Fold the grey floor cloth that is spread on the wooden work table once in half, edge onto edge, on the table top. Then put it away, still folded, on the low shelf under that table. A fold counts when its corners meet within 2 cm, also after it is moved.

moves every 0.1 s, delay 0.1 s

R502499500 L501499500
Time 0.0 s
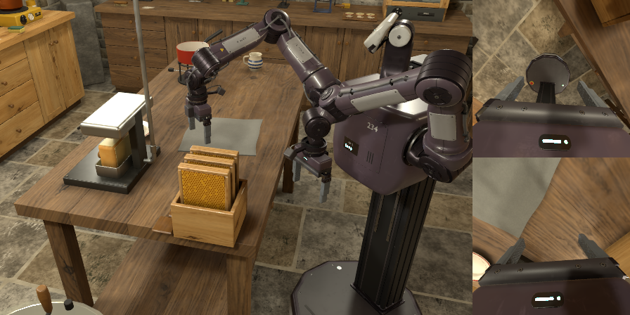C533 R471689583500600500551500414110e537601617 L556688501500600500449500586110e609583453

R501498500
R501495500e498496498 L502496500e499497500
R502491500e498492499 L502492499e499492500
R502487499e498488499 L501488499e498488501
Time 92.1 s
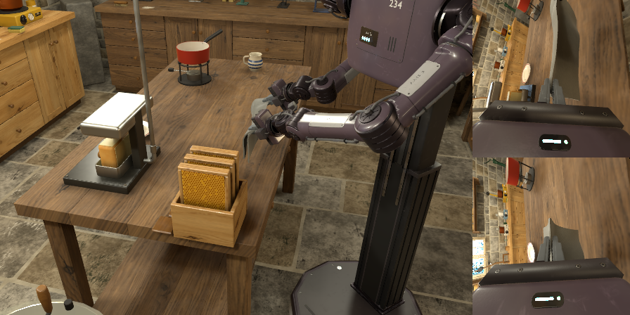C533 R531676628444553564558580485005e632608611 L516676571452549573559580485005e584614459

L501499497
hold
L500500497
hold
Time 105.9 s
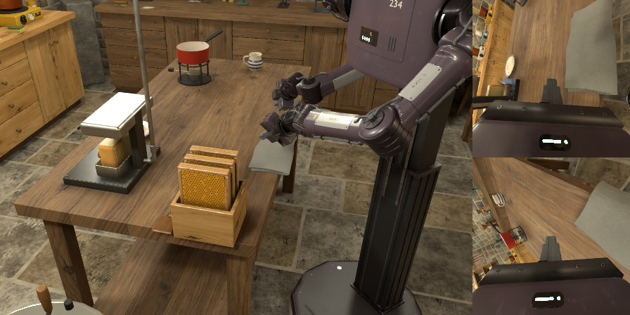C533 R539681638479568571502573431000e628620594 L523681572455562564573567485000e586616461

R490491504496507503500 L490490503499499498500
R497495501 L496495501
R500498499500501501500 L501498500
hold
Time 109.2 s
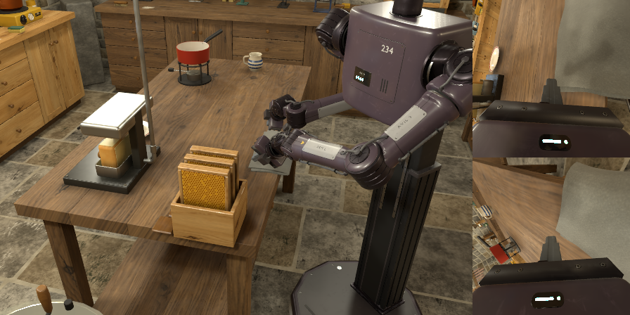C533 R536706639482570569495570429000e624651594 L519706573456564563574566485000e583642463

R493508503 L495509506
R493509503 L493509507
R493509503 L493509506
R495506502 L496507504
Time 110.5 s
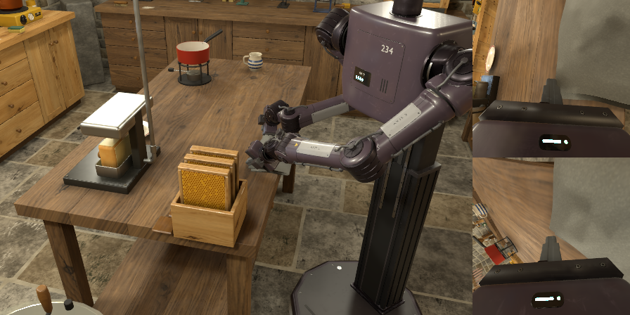C533 R531713641482570570495570429000e620654594 L514713577456564563574566485000e582643472

R501505499 L501504499
R501505499 L501504500
R501503499 L501504499
R501502500 L502504499499500500500
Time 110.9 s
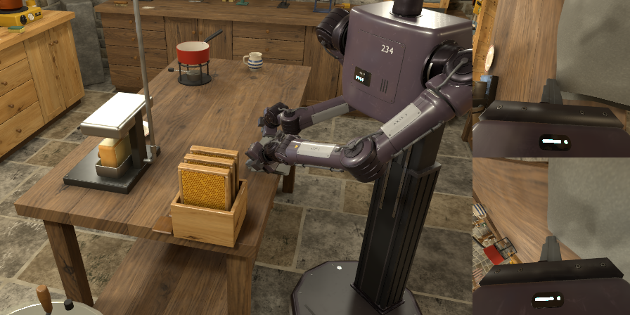C533 R531715641482569570495570429000e619655594 L514714577456563563574566485000e583644473

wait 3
L501504498
hold
L501504497
L501504496
L500503494
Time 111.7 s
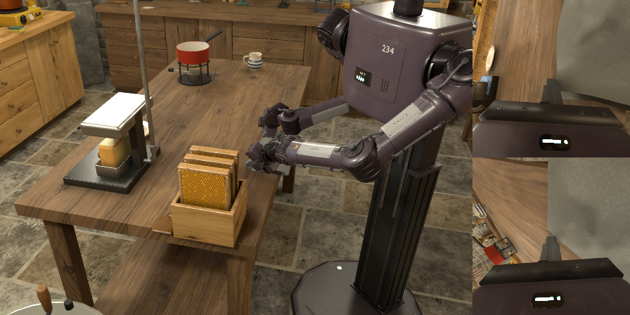C533 R531715641482569570495570429000e619655594 L514714577456563564573566485000e583644473

L500503493
L500503494
L500503495
R501502501 L500503495
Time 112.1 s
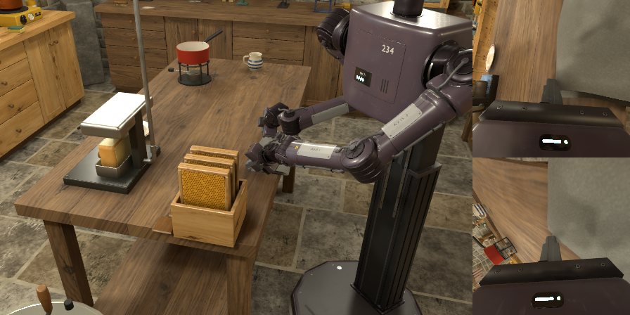C533 R531715641482569570495570429000e619655594 L514714576456563564574566485000e583644471

hold
L500503496
hold
hold
hold
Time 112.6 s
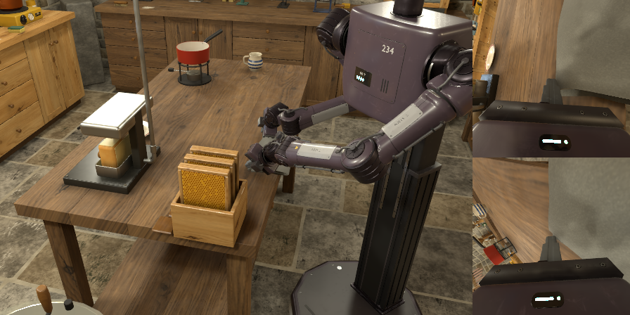C533 R531715641482569570495570429000e619655594 L513714575456563564574566485000e583644471

hold
L500503496
L500503494
L499503493
hold
L500503495
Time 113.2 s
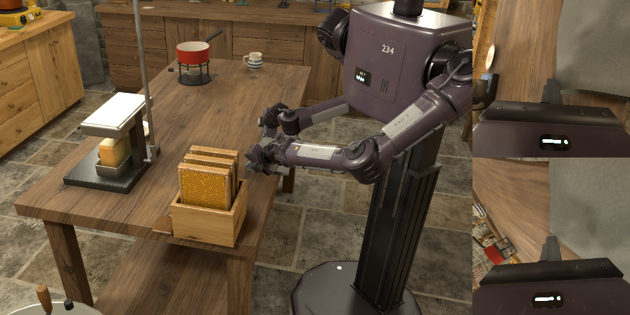C533 R531715641482569570495570429000e619655594 L513714574456563564574566485000e583644470

hold
hold
R502500501 L500502497
R502499500 L501500498
R502495500 L501496498
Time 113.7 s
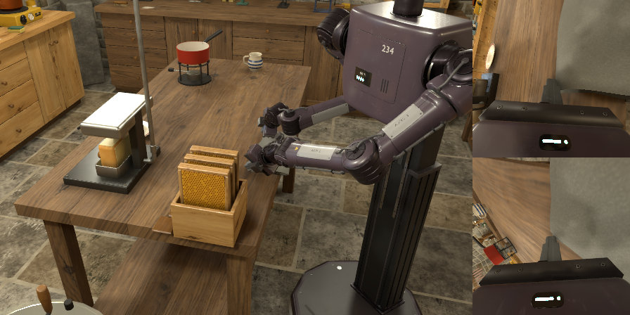C533 R531715641482569570495570429000e619655594 L513714574456563564574566485000e583643470

R502491500 L503492498
R504486499 L506487499
R506483498 L509483499
R507482498 L511482498
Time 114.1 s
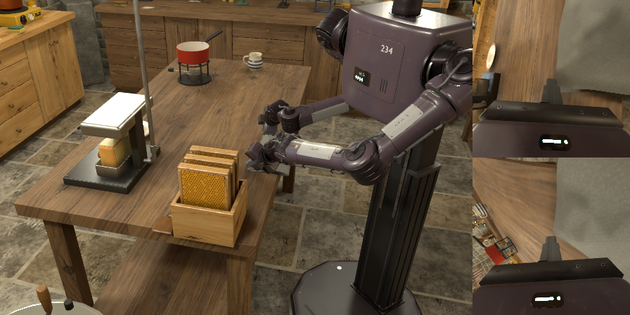C533 R531711641482570569495570429000e620654594 L514711573456564563574566485000e583643468

R506483498 L511482498
R504487498 L508486499
R503492499 L506491500
R502496500
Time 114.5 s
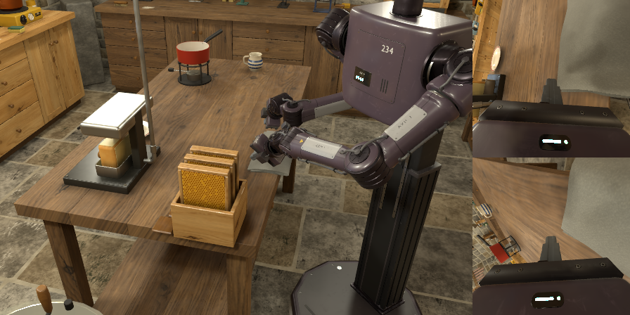C533 R534704640482570569495570429000e622653594 L518703573456564563574566485000e583642463

hold
hold
hold
R501497499 L501497499e498495500
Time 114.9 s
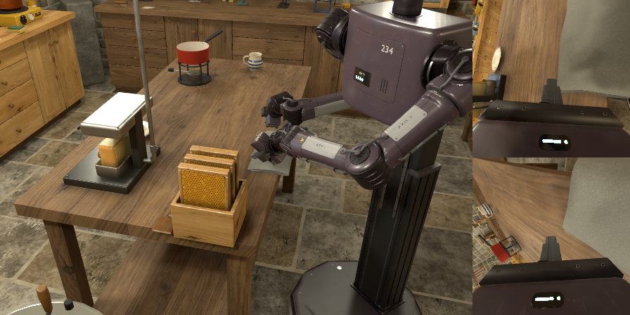C533 R534703641482570569495570429000e622653594 L518703573456564563574566485000e583642462

R501492499e499493503 L501492499e498490500
R501485500e499485503 L501485500e499484501
R502479500e499480501 L502478500e499480500
R502474500e499480500 L502473500e499478499
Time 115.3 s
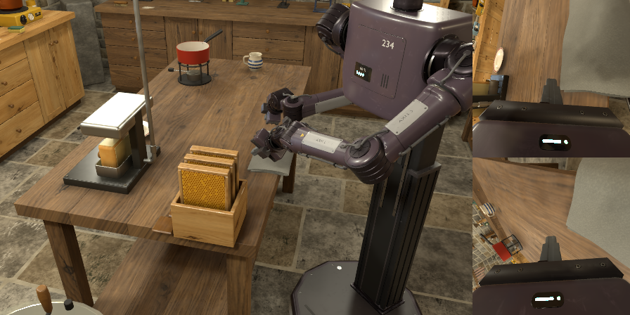C533 R534697640482570569495570429000e622646595 L518697573456564563574566485000e582635462

R502475500e499481500 L501475499e499479499
R501478500e498481500 L501479499e499480501
R501479500e498481500 L501480500e500480501
R501479500e499481500 L501479500e500480501
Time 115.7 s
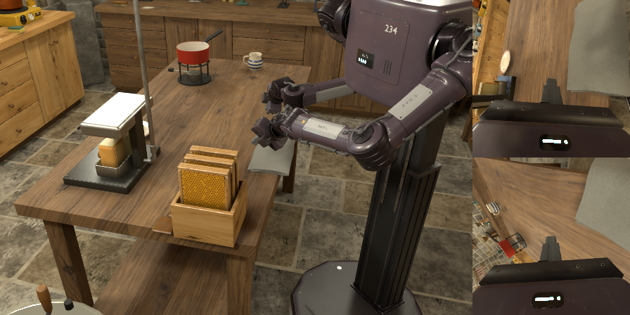C533 R534688641482570569495570429000e622640595 L518688573456564563574566485000e582628462

R501480499e499481500 L502480500e500480501
R502480499e499480501 L502480500e500480501
R502481500e499480501 L501481500e500480501
R501486500e500480500 L501485499e500482502
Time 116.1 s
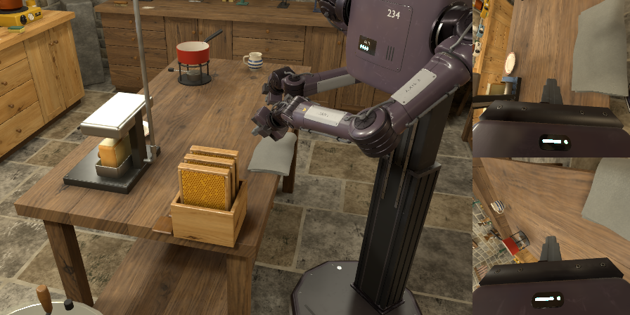C533 R534679640482570569495570429000e622631595 L518679573456564563574566485000e582619462

R501493500e499488499 L502493499e501489502
hold
hold
hold
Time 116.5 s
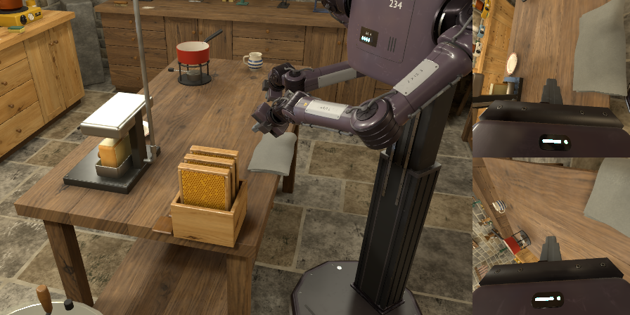C533 R534677641482570569495570429000e622625595 L519676573456564563574566485000e583614462

hold
R506502498501498499510 L505502498501500501510
R511506495503496498514 L511506496502501501514
R520512492505493497500 L519512494503503502500
R527518489506489496523 L526517491504505504526
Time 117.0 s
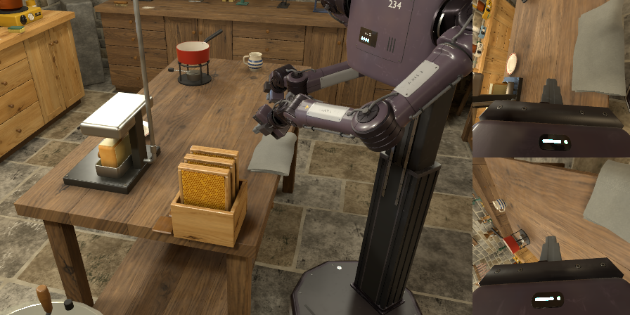C533 R536678640481568570498571430003e624624595 L520678572456563564573566485000e584615461

R531521487507488496500 L529520489504505505500
R532522486508487496512 L531521489505505505529
R531523486509487495500 L531523490505505504500
R531523486509487495511 L530523490505505504513
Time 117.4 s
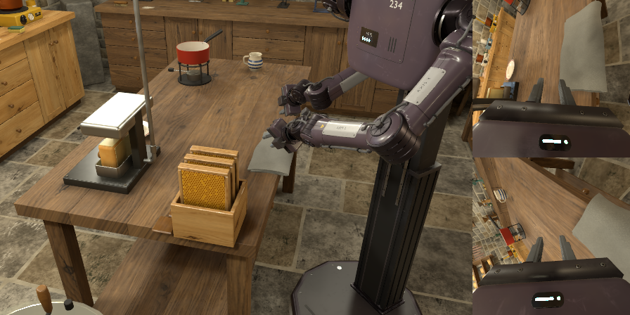C533 R550689634471561574517579442038e636612595 L534688567457555572567573484038e594621453

R531523486508487495500 L530523489505505504500
R531523487508487495512 L530523489505505504511
R529523489508487495500 L528523491505505504500
R525522491508487495508 L525522495505505504508e510508502
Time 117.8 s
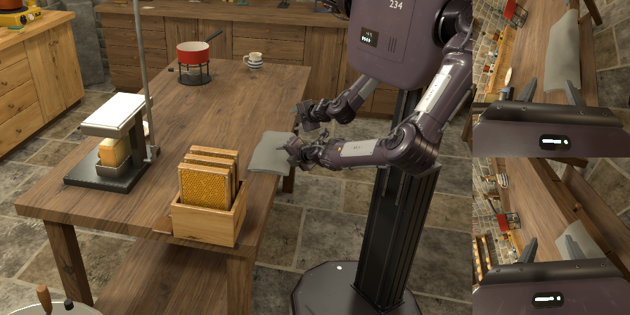C533 R562698628462554575532584456062e639609594 L545697563460548578562577485062e600624450

R516522496508488495500 L517522501504505504500
R509522500508489495509 L510521506504505504509
R505520504507489495500 L507521509504504504500
R504518504506490496500 L505519509504504504500
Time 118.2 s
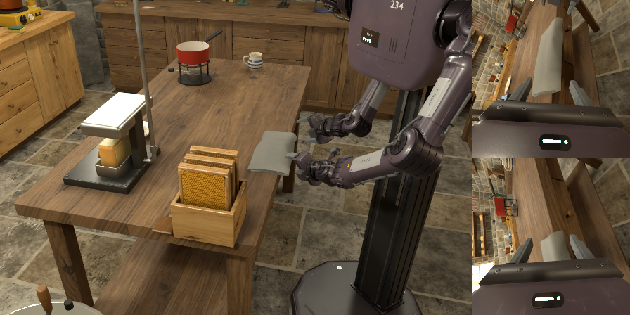C533 R570709626450548573547585476079e636613595 L554708563464539585555582486079e604629457

R503513503505492497500 L504514507503503502500
R502508502503495498500 L503508504502501501500
hold
hold
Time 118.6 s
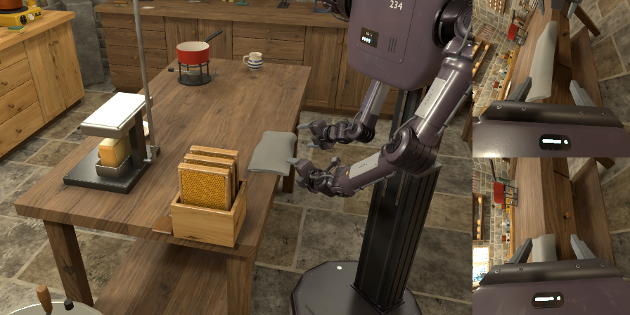C533 R571714628445545570552584486079e633616595 L555714566466534588552585488079e605632463

hold
hold
R499502500501500501500 L500500500
R497504501501500503487 L500501501500501500494
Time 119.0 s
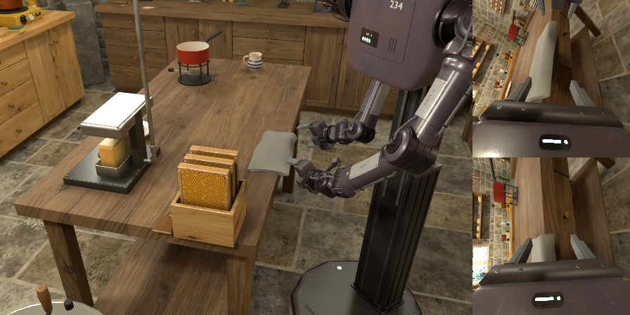C533 R571715628445545570552584487079e633616595 L555714566466534587552585488079e605632463

R493506503502500506500 L499501502
R489508505502500508481 L498500503499500500491
R486508505502500508500 L495501503
R485506506502501506500 L492501503
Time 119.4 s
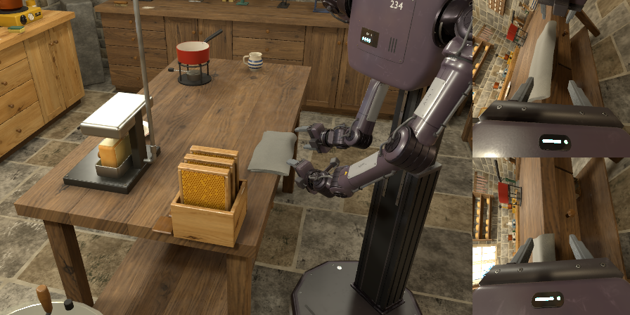C533 R566718629440538571543589489060e627623591 L554714567466535587552584487070e604632465

R484503505501501503500 L490500504
R485500504500500501500 L487500504
R489496503 L488500503
R493492502 L489500503
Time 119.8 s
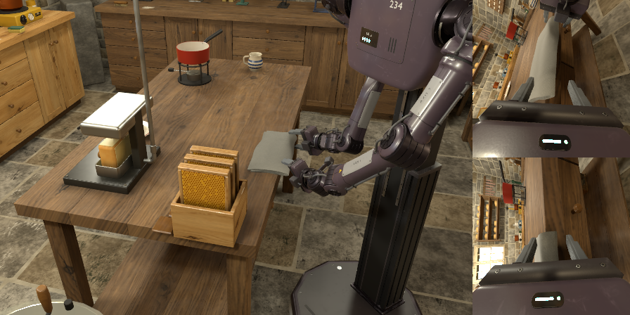C533 R559719631439534572539591490060e623625591 L548715569466535587552584487070e602632469

R499489500 L492500502500500501500
R503487499 L494499502
R505487499 L496500500
R504489499 L498499500
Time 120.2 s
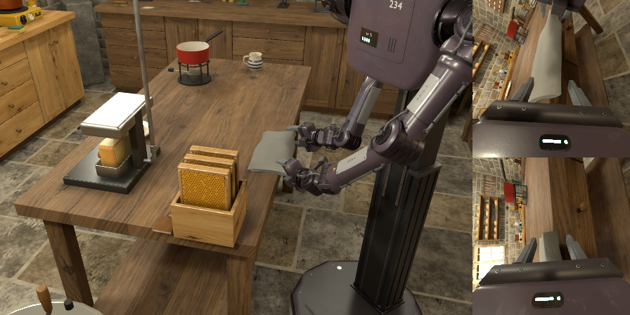C533 R558715632439534572540591490060e626623593 L545715570466535587552585487070e601631472

R501492500 L500499500
R497494500 L500500500
R496496501 L500500500
R497498501
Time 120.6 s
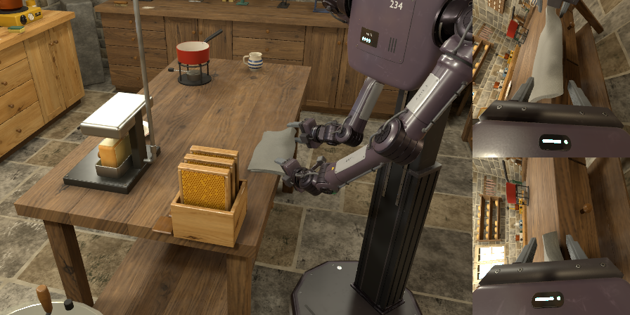C533 R558711632439534572540591490060e628621595 L544715570466535587551585487070e601631472

hold
R500500500
hold
R501499499
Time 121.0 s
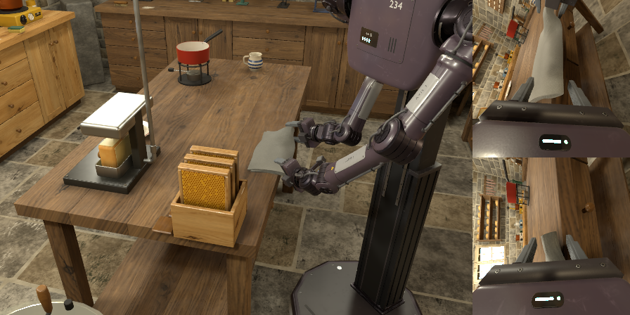C533 R557711632439534572540591490060e628621595 L544715570466535587551585487070e601631473

hold
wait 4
R503499499
R505499498
R507499498
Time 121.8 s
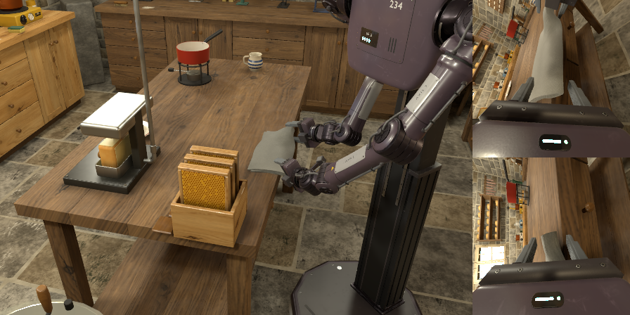C533 R557711632439534572540591490060e628621595 L544715570466535587551585487070e601631473

R509498498
R510498497
R510499497
R508499498
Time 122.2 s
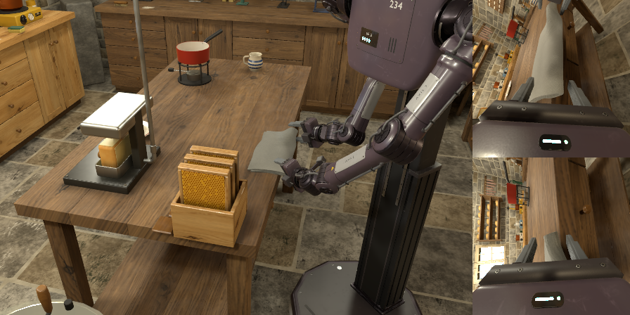C533 R561710631439534572540591490060e629620595 L544715570466535587551585487070e601631473

R505499499
hold
hold
hold
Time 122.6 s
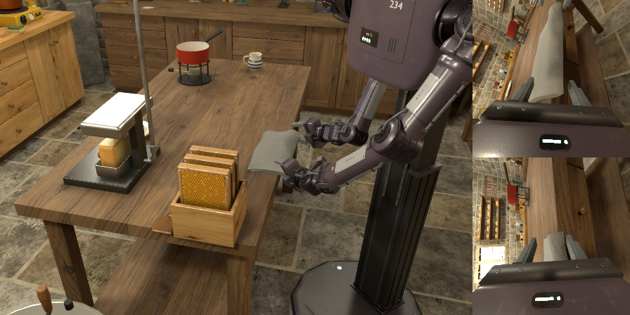C533 R563710630439534572540591490060e630619594 L544715570466535587551585487070e601631473

R501499499
hold
R501500500500500500496 L501499499500500500496
R501500500
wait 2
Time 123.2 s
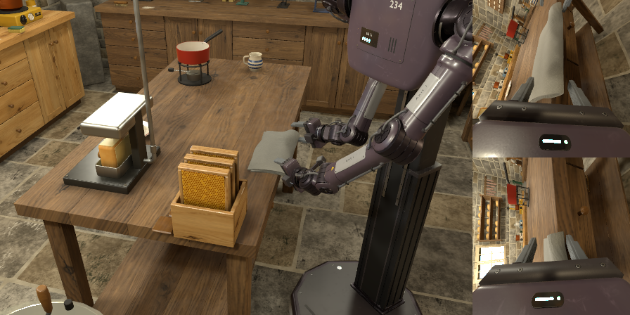C533 R563710630439534572540591490060e630619594 L544715570466535587552585486070e601631472

hold
hold
R501500500500500500480 L501500500500500500476
R501501500
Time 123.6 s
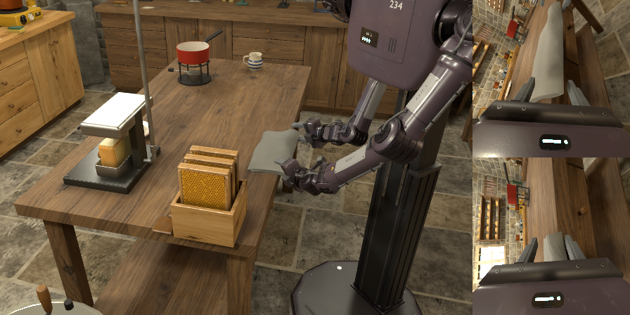C533 R563711630439534572540591490049e630619594 L544715570466535587552585486059e601631472

R501501500500500500476 L501499500500500500469
R501502499
R501503499500500501490 L501499499500500500479
R501503499500500501491
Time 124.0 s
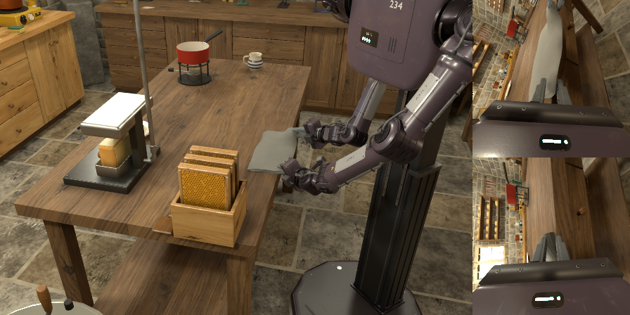C533 R563712630439534572540591490012e630620594 L544715570466535587552584486014e601631472

R501503500500500500494
R501502500
R501501500
hold
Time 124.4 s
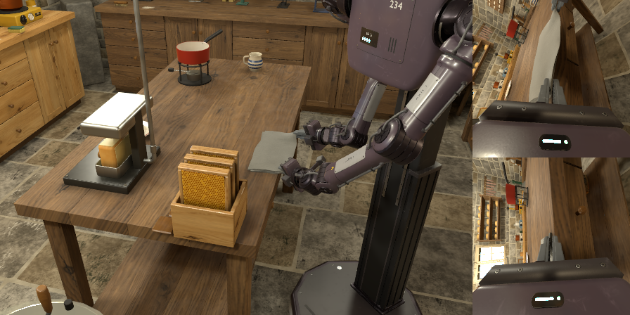C533 R563713631439534572540591490004e629621593 L544715570466535587552585487007e601631472

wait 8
L501500499
hold
hold
R499496498500500499500 L499497497
R497492496500500498500 L497492495
R494487493499500496500 L494486491
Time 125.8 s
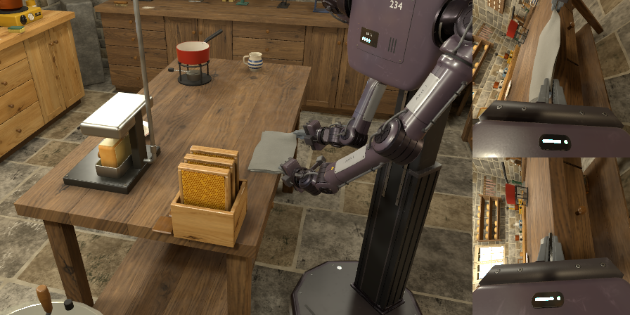C533 R562712630439535572540591490004e629620593 L544715570466535587552585486007e600631472

R492481491498500494500e508487513 L491481489
R491479490498500494500 L489479488
R491480490499500494500 L490479489
R493485492499500495500 L493484491
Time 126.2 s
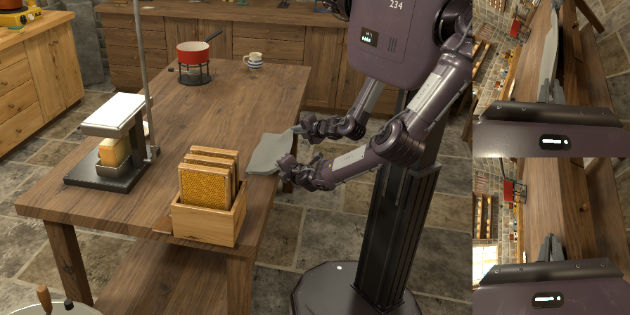C533 R559705627442541571547587488004e633615598 L540707565466535587552584486006e598627463

R496490496 L496490494
R499495498 L499495498
R501498500500500500500 L500498499501500500500
hold
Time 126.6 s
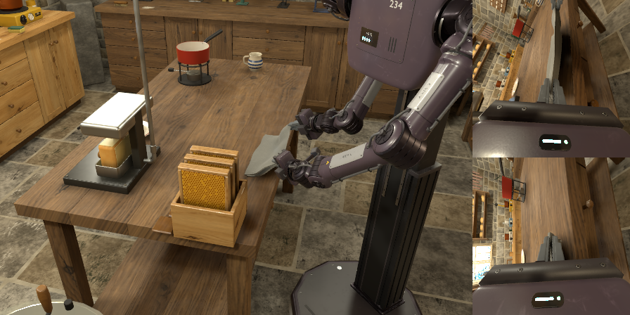C533 R556701624445544570551585487004e634613599 L537703563466535587552584486006e596625459

hold
hold
hold
R503499496499500498500 L503499496499500498500
R505498492499500495500 L505499492498500495500
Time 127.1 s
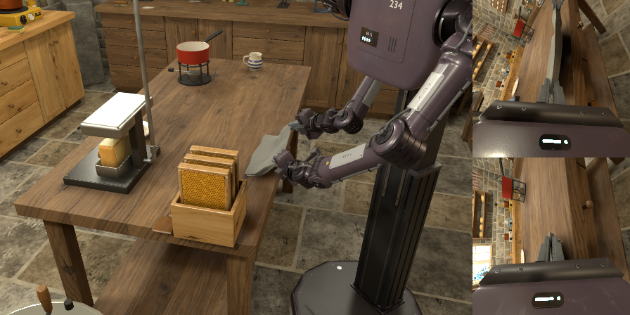C533 R556701624445545570552585487004e634613599 L537703563466534588552584487006e596625459

R507497487498500491500 L509498486498500491500e496490483
R510496482497500487500 L512497480497500488500
R511496478496500485500 L513497476496500485500
R512496477495500484500 L514497475496500484500
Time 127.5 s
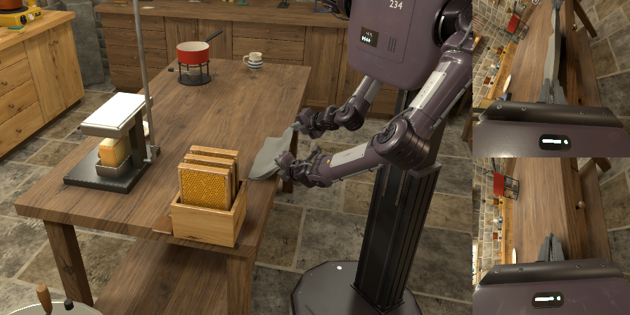C533 R559700619451554569563576484004e636610599 L540702557471542586563576484006e595621452

R512496478496500484500 L514497476496500484500
R511496480497499486500 L512497479496500486500
R508497486497500490500 L509498485497500490500
R506498491498500494500 L506498491499500493500
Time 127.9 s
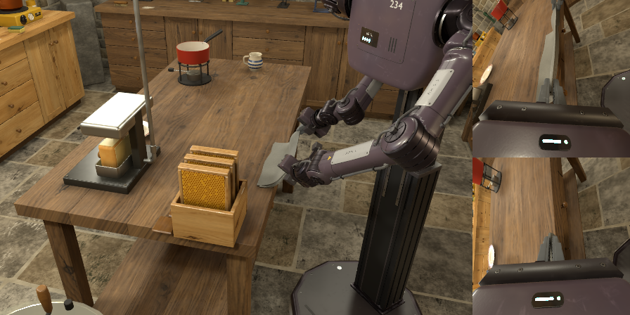C533 R564698609465568565579558481004e639608596 L546701546482552583579558480006e595615443

R503499496499500497500 L504499496
hold
hold
L500499500499500500500
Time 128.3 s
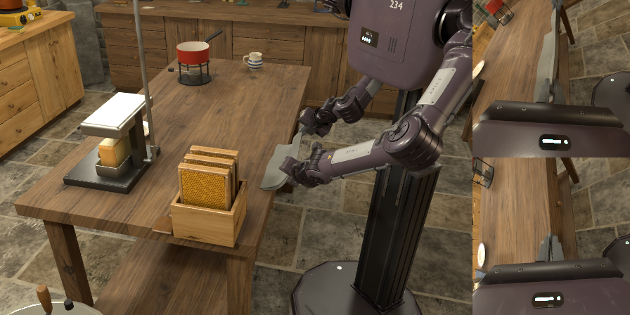C533 R565698606470571563582553480004e639609594 L547701544485554583582553480006e595614441

hold
hold
L501500500
hold
R501500501
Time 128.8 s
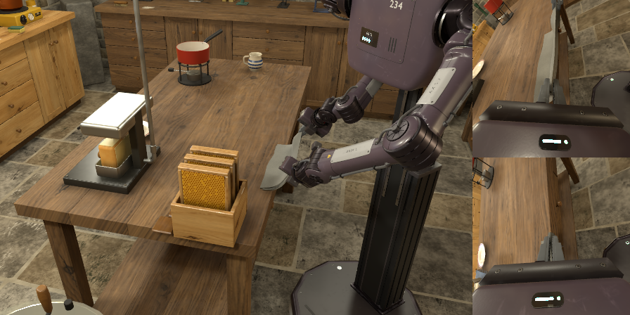C533 R565698606470571563582553480004e639609594 L547701544485555582583553480006e595614441

R501500502
hold
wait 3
R501501500 L501501500
R501504501e499506501 L501504500e498503500
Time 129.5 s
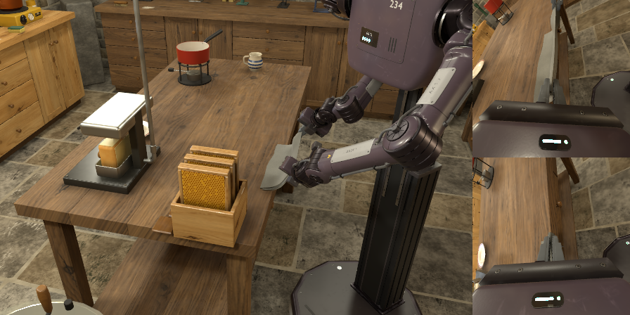C533 R565698607470571563582553480004e639608595 L547701544485555582582553480006e595614441

R501509501e499511501 L501508500e498508499
R501513500e500515500 L501512500e499513499
R501516500e500518499 L501516499e500517500
R501520500e499521499 L501520499e500520501
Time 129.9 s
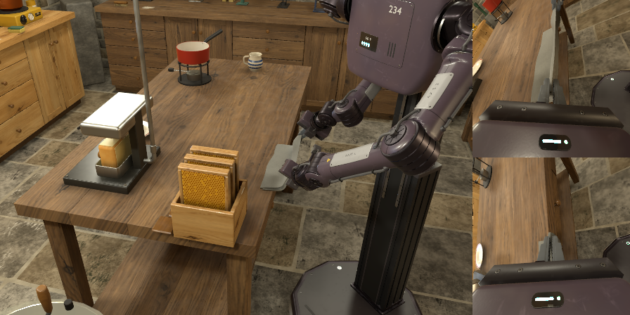C533 R565703607470571563582553480004e639615595 L547706544485555582583553480006e594620441

R501523500e498523499 L501524499e500522502
R501525501e498524499 L501525500e500523503
R501522501e499522499 L501522500e500522501
R501521501e499521500 L500521500e500521501
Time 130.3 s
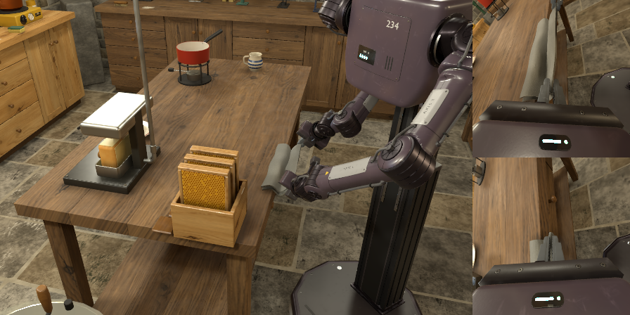C533 R565712607470571563582553480004e638622595 L547715544485555582582553480006e594627442

R501519500e500520500 L500519499e500519500
R501518501e500520500 L501518499e500519500
R501519501e500520499 L501520499e500519500
R501519501e500521499 L501519500e499520500
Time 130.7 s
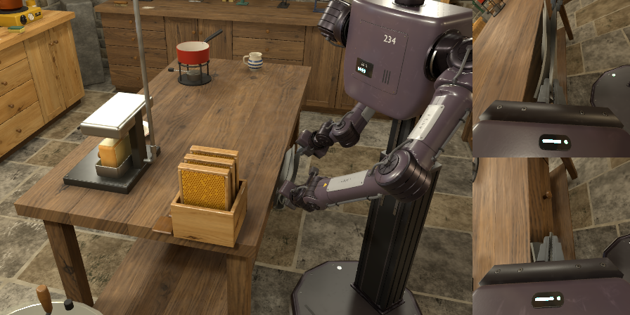C533 R565721607470571563582553480004e638631595 L547724544486555582582553479006e595636442

R501520500e500522500 L501519500e500520500
R501519500e500521500 L501519500e500520500
R501520500e499521500 L501520500e500520500
R502520501e500521500 L500519500e500520500
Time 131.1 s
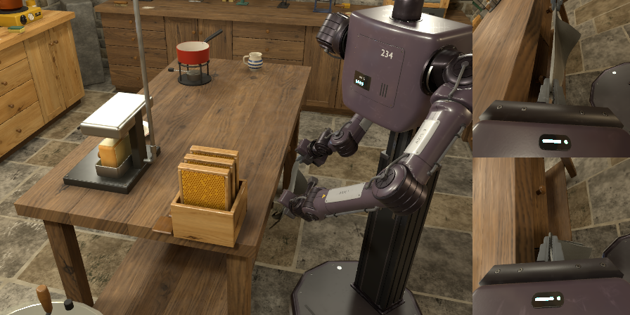C533 R565730607470571563582553480004e638640595 L547733544485555582583553480006e594645442

R501520501e500521499 L501519500e500521500
R501520500e499522499 L501520500e500521500
R501521500e499522499 L501521499e500521501
R501520501e499521500 L501519500e500520500
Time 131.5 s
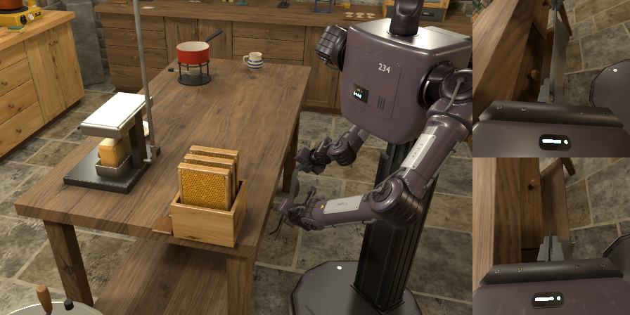C533 R565741607470571563582553480004e638652595 L547744544485555582583553480006e594657442

R501519501e500521500 L501519500e500520500
R501519500e500521499 L500519499e500520500
R501519500e500521499 L500519499e500520500
R500519500e499521500 L500520500e500520500
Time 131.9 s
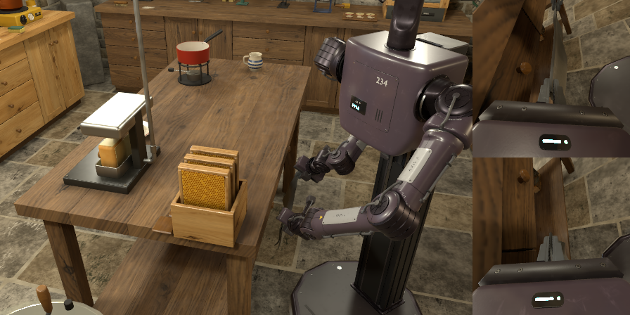C533 R565750607470571563582553480004e639661595 L547753544486555582583553480006e595666442

R501520501e499521500 L501520500e500520500
R501520501e499521499 L501520500e500520500
R501520501e500521499 L501519500e500520500
R501520500e500521499 L501519500e500520500
